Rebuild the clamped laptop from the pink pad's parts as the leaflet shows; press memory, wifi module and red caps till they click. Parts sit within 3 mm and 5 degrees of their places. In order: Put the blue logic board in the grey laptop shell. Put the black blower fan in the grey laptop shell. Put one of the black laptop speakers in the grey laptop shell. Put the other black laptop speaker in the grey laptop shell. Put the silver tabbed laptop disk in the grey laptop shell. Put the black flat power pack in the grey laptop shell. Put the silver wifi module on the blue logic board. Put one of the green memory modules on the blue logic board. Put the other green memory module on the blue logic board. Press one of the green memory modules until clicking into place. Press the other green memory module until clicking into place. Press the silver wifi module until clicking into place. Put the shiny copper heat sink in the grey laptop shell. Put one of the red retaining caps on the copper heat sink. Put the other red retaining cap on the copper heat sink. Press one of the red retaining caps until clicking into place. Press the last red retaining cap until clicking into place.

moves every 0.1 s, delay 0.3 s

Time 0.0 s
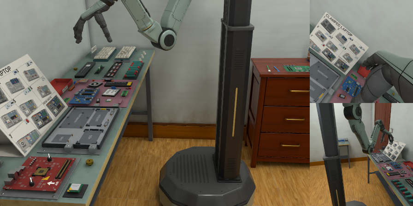C525 R432576588500600500400500506115t519487648i527625649m505626650r484626645e508585619

hold
Rm500498500
Ri497500500m500477498r500488501
Ri495500500m501448482r500451492
Ri494500499m502437455r502431465
Ri495500499m502457451r503444438
Rm502483467r504476447
Rm501496487
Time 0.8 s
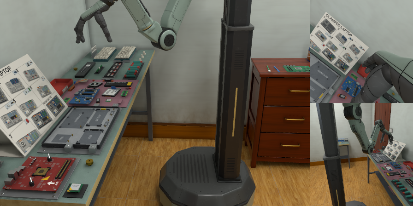C525 R432576588500600500400500506104t519487648i524625649m505596645r484604646e508585619

Rm500498492r500499493
Ri500501500m500499494r500500498
R494501505500499500500t500503501i500498500r500500499
R485503513500496499500t500507501i500494500
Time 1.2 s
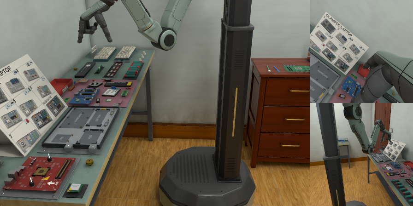C525 R432576588500600500400500506080t520487647i520620650m508553595r487549582e508585619

R475504521500490496500t500510501i500492500
R466505527500483494500t500510500i500491499
R461506531501476492500t500510500i500491500
R460507532502471491500t500510500i500490498
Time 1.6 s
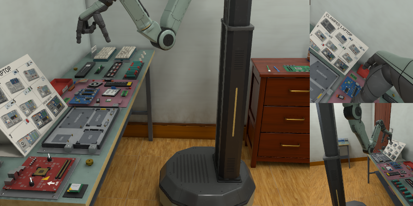C525 R430576589500600500400500504077t520489648i520618650m508552589r487549580e507585621

R462507530503469491500t500510499i500490492
R465507527504469492500t500510495i500493491
R468507524505469492500t500510488i500496492
R471508522506470493500t501509486i501496492
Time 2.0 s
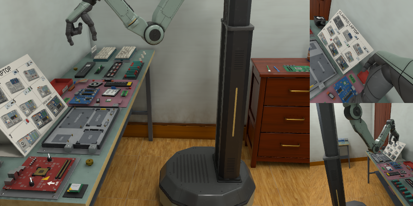C525 R414579603512599505406513470054t520504649i520603650m508552589r487549580e493579630

R473509520506471494500t501511498i501490495m500500499r500500499
R475511519507472495500t499499502i500500499m500501500r499500500
R476512519508472496500t500499496i500502499
R477515518508472498500t501498494m500500501
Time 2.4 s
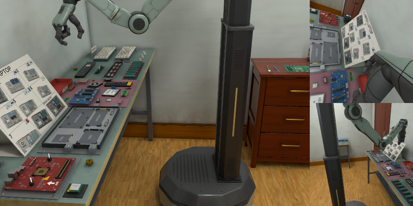C525 R400583615520596520432528432035t521518637i520594638m508552589r487549580e477567637

R479519516508473499500r501500500
R485523512507479499500t500500499
R490524508505486500500
R495517504502492501500
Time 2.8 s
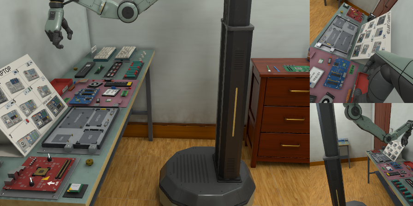C525 R391587623517592536464540416033t521520636i521592635m508553589r486548580e466554638

hold
hold
hold
R500500500
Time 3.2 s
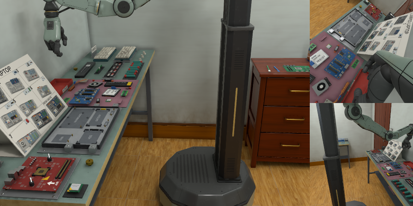C525 R384597629506588547490548413033t521520633i521593635m508552590r487549580e463548637

B500500502
B500500506
B500500511
B500500516
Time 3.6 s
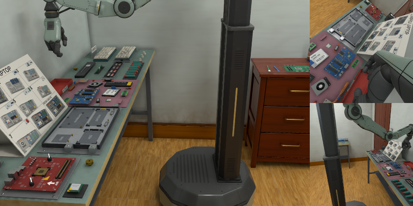C525 R384597629505588547490548413033t521520633i521593635m508552590r487549580e463549637

R500500499501500500500 B500500521
R500500499 B500500526
B500500531
B500500535
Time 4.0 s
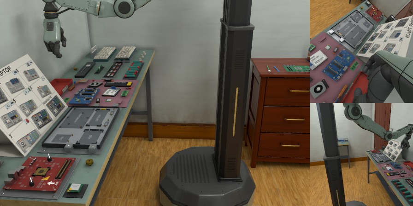C525 R385597624504588547493547412033t521520633i521593635m508552590r487549580e463549634

B500500539
R501500499 B500500543
B500500546
B500500550
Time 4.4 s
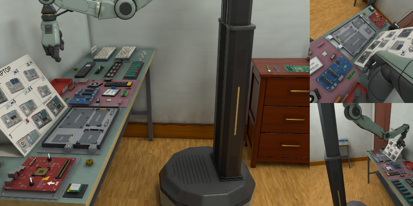C525 R387598609500588548499548412033t521520633i521593635m508552590r487549580e464549624

B500500553
B500500557
R500499500 B500500560
B500500562
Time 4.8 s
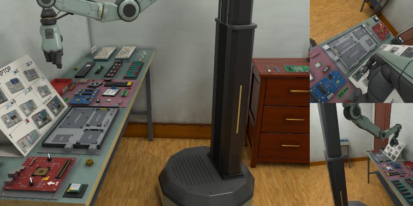C525 R395598581493588548513548413033t521520633i521593635m508552590r487549580e469549610

B500500564
B500500566
B500500567
R501500500 B500500569
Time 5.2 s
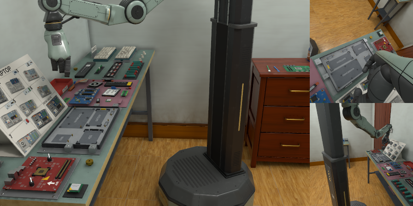C525 R409597550484588546528548417033t521520633i521593635m508552590r487549580e477549592

B500500570
B500500570
B500500570
B500500570
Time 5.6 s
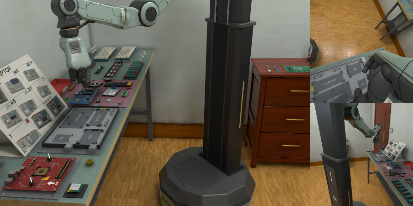C525 R432597519475588542545548425033t521520633i521593635m508552590r487549580e489549574

B500500569
B500500568
B500500567
B500500566
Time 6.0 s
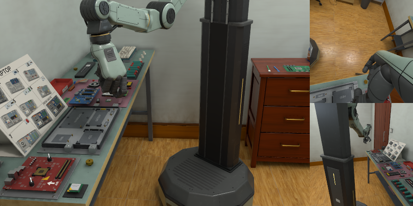C525 R462598493467588535560548436033t521520633i521593635m508552590r487549580e507549558

B500500563
B500500561
R499500500 B500500558
B500500556
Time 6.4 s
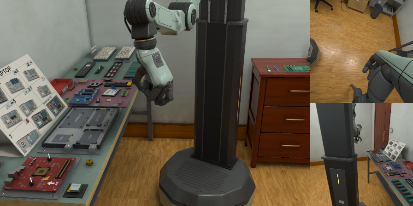C525 R496597474460588528572548450033t521520633i521593635m508552590r487549580e526549547

B500500553
B500500549
B500500545
B500500542
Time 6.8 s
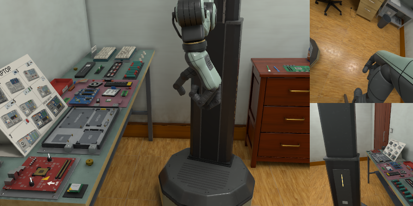C525 R528598463456588520580548464033t521520633i521593635m508552590r487549580e544549541

B500500538
R499500500 B500500533
B500500528
B500500524
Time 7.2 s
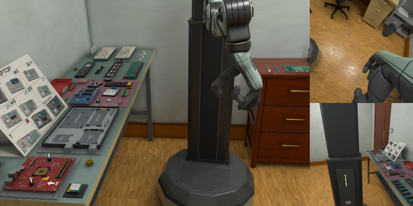C525 R554598459454588514584548475033t521520633i521593635m508552590r487549580e559549538

B500500519
R499499500 B500500514
R498499500 B500500509
B500500505
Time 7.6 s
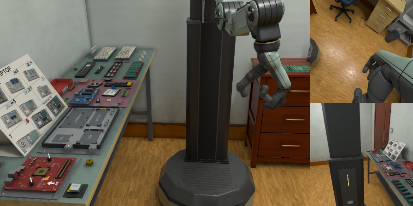C525 R571598458453588509586548483033t521520633i521593635m508552590r487549580e569549538

B505500501
B516500500
B529500499
B541500500
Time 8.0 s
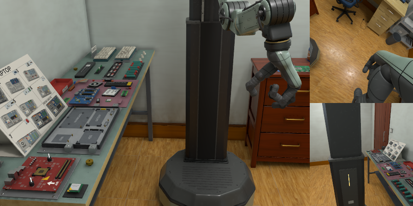C525 R576597458452588508586548486033t521520633i521593635m508552590r487549580e572549537

R500504496 B548500500
B550500500
B548500500
B542500500
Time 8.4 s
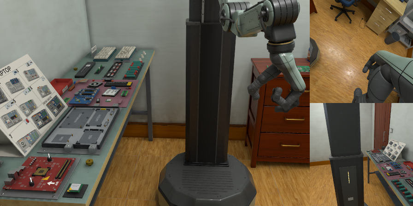C525 R575597448452588507586548486033t521520633i521593635m508552590r487549580e571549526

B532500500
B519500500
hold
hold
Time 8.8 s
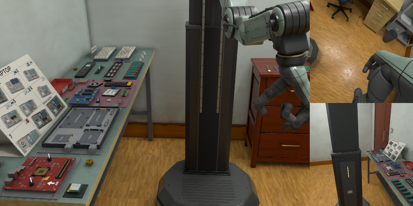C525 R573598428452588508586548486033t521520633i521593635m508552590r487549580e568549505

hold
hold
hold
hold
